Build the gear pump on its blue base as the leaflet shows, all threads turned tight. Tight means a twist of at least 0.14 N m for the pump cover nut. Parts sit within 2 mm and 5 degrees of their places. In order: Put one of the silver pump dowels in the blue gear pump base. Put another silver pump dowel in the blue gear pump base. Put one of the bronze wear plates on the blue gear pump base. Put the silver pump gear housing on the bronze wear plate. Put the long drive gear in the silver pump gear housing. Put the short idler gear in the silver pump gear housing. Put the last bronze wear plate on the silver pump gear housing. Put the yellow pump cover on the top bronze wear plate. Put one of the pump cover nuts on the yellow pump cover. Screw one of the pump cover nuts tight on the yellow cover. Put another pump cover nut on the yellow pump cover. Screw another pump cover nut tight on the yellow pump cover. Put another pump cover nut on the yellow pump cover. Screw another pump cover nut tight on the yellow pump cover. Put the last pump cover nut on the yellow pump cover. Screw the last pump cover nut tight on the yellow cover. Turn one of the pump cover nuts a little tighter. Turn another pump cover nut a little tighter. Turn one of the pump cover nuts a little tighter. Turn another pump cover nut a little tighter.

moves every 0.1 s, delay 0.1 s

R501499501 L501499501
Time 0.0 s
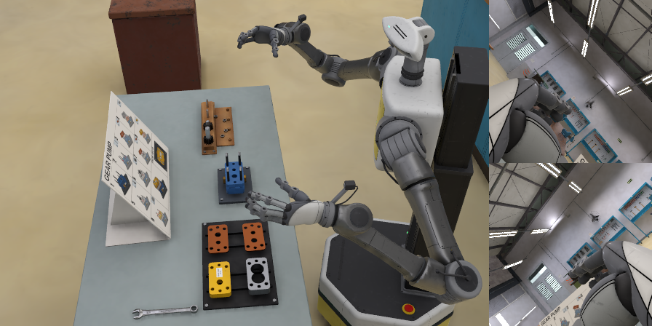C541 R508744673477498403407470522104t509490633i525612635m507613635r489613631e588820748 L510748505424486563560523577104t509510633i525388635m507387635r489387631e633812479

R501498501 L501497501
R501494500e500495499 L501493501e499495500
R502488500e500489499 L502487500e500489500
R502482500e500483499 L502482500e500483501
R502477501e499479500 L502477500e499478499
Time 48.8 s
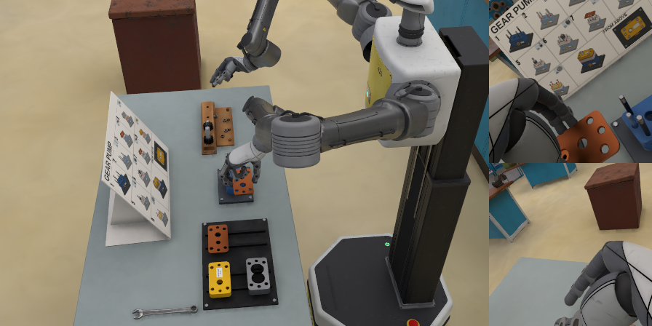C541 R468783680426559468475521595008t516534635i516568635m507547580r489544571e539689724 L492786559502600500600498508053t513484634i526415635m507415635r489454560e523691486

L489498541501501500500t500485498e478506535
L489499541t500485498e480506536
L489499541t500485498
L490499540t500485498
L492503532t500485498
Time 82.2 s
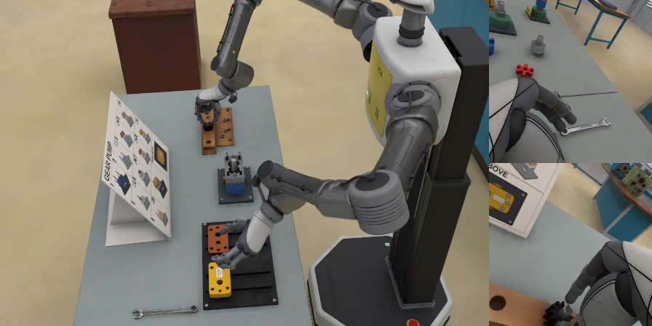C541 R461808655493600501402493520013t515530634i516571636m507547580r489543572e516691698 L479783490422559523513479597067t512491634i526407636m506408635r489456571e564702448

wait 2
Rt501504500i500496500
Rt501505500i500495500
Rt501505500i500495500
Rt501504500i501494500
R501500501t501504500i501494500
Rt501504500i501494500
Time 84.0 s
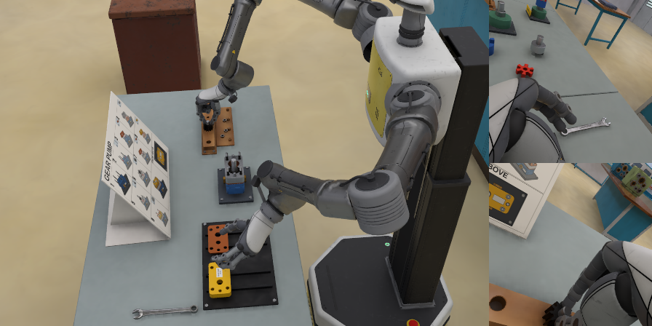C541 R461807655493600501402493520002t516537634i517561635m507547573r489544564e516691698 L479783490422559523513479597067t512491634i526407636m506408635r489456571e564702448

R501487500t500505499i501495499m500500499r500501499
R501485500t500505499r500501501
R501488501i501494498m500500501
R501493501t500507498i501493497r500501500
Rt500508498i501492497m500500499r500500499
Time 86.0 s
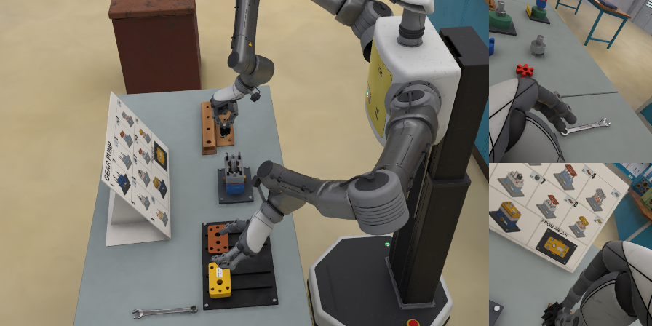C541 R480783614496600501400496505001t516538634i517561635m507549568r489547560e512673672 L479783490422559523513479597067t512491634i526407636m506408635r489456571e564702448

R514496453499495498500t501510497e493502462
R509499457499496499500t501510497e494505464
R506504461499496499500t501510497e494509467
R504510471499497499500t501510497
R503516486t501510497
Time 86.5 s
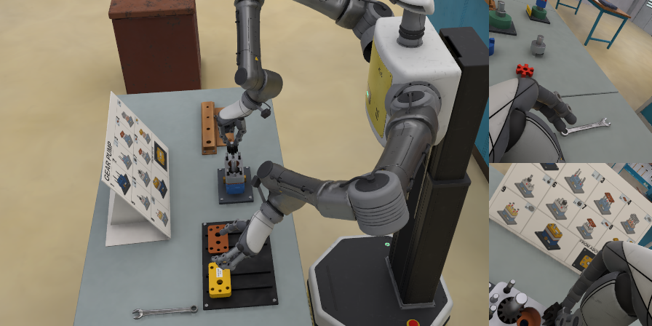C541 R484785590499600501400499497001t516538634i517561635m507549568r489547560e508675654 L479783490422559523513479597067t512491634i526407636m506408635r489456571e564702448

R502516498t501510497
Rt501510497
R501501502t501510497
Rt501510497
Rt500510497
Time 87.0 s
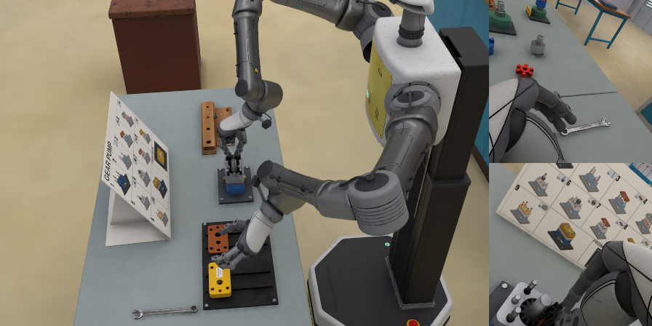C541 R484789589499600501400499497001t516538634i517561635m507549568r489547560e507679652 L479783490422559523513479597067t512491634i526407636m506408635r489456571e564702448

R501500501500499501500t500510497
R501503502500498502500t500510497
R502505503500498502500t500510497
R501505502t500510497
R501505502t500510497
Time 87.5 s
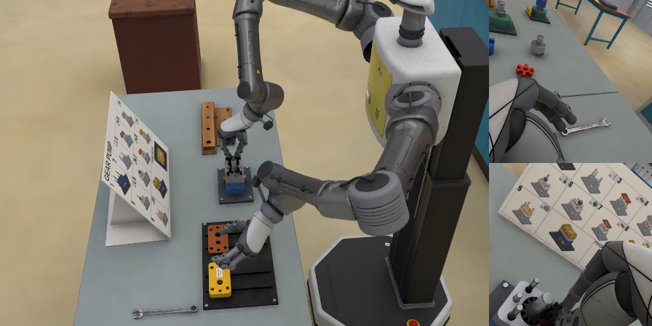C541 R485791589497600501400497494001t516538634i517561635m507549568r489547560e506680652 L479783490422559523513479597067t512491634i526407636m506408635r489456571e564702448

R501505501t500510497
R501505501t500510497
R501504501t500510497
R501505501t500510497
R501506501t500510497
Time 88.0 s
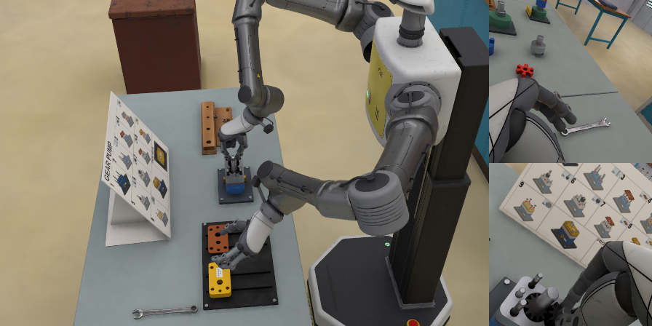C541 R484794589497600501400497494001t516538634i517561635m507549568r489547560e505683651 L479783490422559523513479597067t512491634i526407636m506408635r489456571e564702448

R501506501t500510497
R501505501t500510497
R501503501t500510497
Rt500510497
Rt500511497
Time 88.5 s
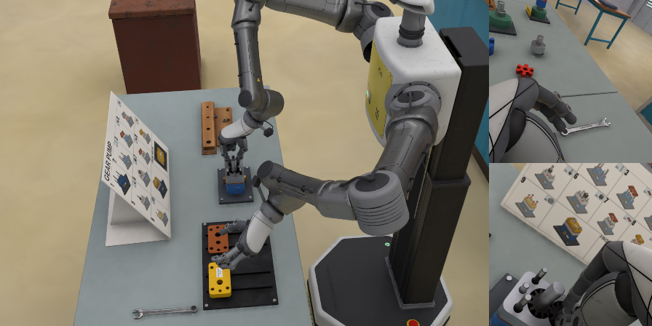C541 R484797589497600501400497494001t516537634i517560635m507549568r489547560e505685651 L479783490422559523513479597067t512491634i526407636m506408635r489456571e564702448

Rt500510497
Rt500510497
R501500501t500505498i501495498 L500500503497502499500t500502500i500497500m500497500
Rt500501500i500500501 L499501508492505497500
R501498501t500499500i500501500 L498503516485511493500
R501493501 L496506523479517489500e472498514
R501490501t500499500i500501499 L493508529474523486500
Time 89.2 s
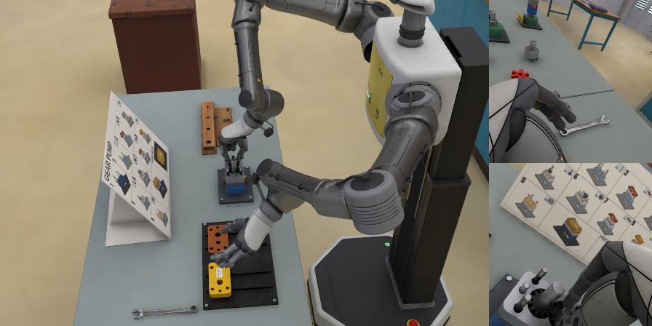C541 R484796589497600501400497494004t516536634i517562636m507549568r489547560e505684651 L479785495431570521526496596072t511493634i526405636m507405635r489456571e558702451

R501489501t500499500 L492510535470529483500
R501485502t499496500i499506500m500500502r500499502 L491512539470535480500
R501478502t499495500i499507500m500498504r500499505 L491513539473539478500
R499477512498505503500i499506500m500497505r500499506 L491513539476541477500e473480524
R496484530495514507500t500499500m499499508r500499506 L491512538481542477500e474477527
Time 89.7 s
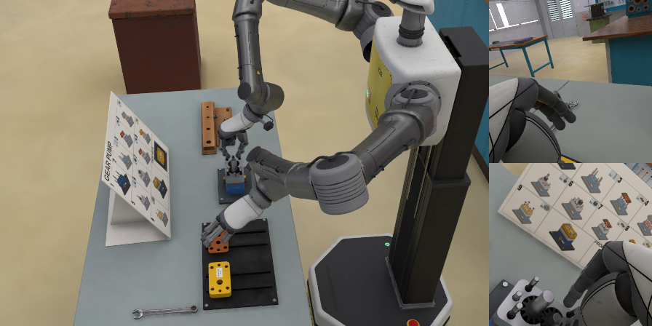C541 R484788590497600500400497495010t515532634i517568635m508547571r489545564e507678654 L476793511465593511575520563072t511493634i526405636m506405635r489456571e542696462

R493491548491521511500r500499505 L491512536486539478500e476478527
R490497561488527513500i500501500r500498504 L493512531491533481500e477483528
R488499566486529514500m500500502r500499503 L495514522495523486500e481492522
R488499568484530514500m500500503 L497517511498512492500e486504513
R489499567483530513500 L500515503500504497500e491510506
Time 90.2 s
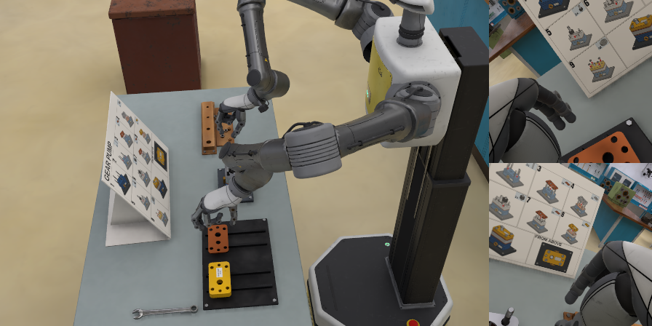C541 R479785616474596488410480538011t515531634i517571635m507546578r489543571e509682675 L474801526500600500600500509072t511493634i526405636m506405635r489456571e532690475

R489499567481529512500 L502508500
R488499568479528512500e517518558
R488499569477527511500e525516562
R488499568476526509500e532514562
R488499567475524508500e538512560
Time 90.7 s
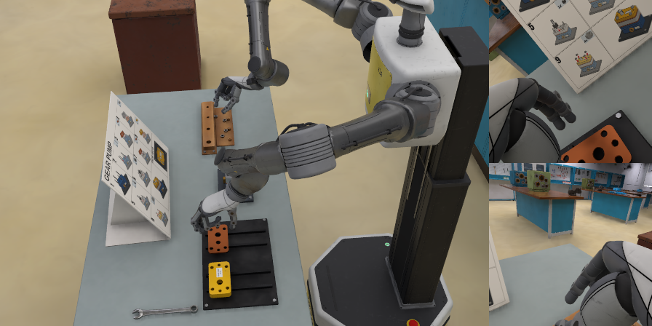C541 R473784650445580475444487582011t515531634i517571635m507547580r489544571e521690706 L474804526501600500600499507072t511493634i526405636m506405635r489456571e531692475

R489499561475521508500e540509553
R491499553478517507500e538507543
R493499541482513505500e531505531
R495498528487509503500
R498499516493505501500
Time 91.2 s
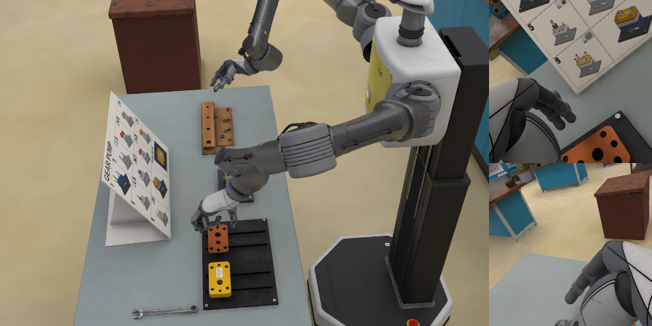C541 R468783678427561468473517595011t515531634i517571635m507547580r489544571e540693726 L474804526501600500600499507072t511493634i526405636m506405635r489456571e531692475

R500499506
hold
R501499499500500500500
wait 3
R502499498 L501500499
L501500498
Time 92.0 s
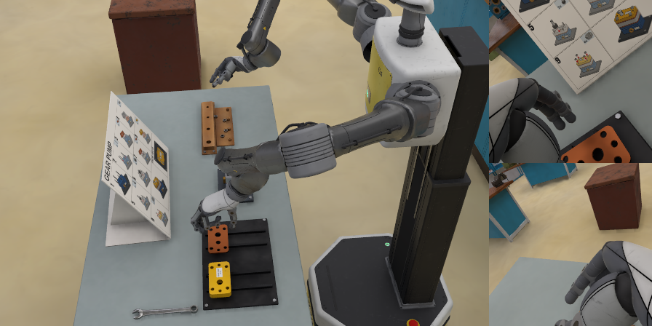C541 R468783680426559468475521595011t515531634i517571635m507547580r489544571e542693727 L474804526501600500600499507072t511493634i526405636m506405635r489456571e531692475

R501499498
hold
hold
L502509500500501500500
L502518500
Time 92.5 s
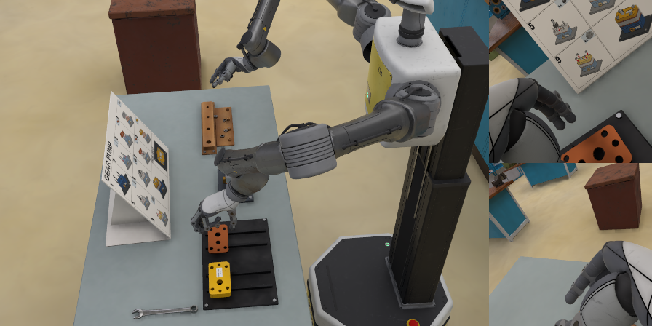C541 R467783680426559467475521595011t515531634i517571635m507547580r489544571e541693726 L474805526501600500600499507072t511493634i526405636m506405635r489456571e531693475

L502522500
L501519500
L502517500
L501513500
L501508500
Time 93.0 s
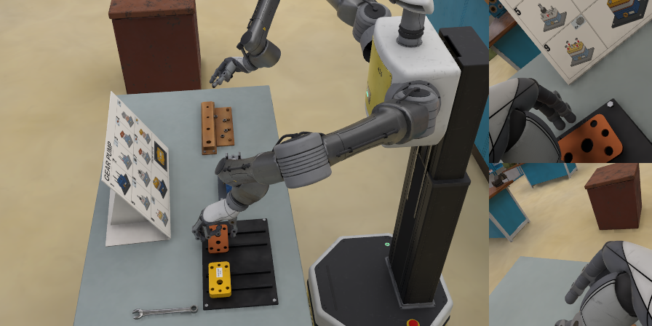C541 R467783680426559468475521595011t515531634i517571635m507547580r489544571e541693726 L474815526502600500600498507072t511493634i526405636m506405635r489456571e529700476

hold
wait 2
Lt501496500i500502500m500503500
Lt501495500i500503500m500505500
Lt501495500i500504500m500505500
Lt501496500i500504500m500505500
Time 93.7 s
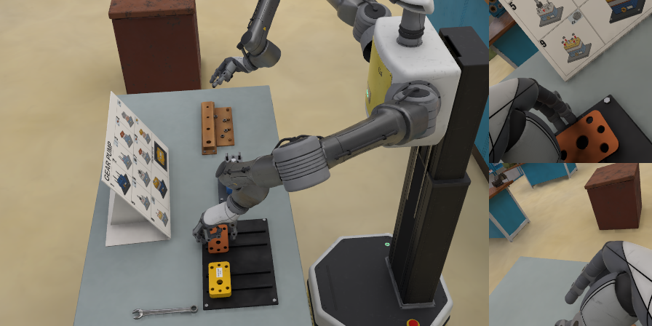C541 R467783680426559468475521595011t515531634i517571635m507547580r489544571e541693726 L474816526502600500600498506065t512489634i526407636m506408635r489456571e528701476

Lt501496500i500504500m500505500
Lt501496500i500504500m500505500
Lt501496500i500504500m500505500
Lt500501500i500505500m500499500
Li500505500
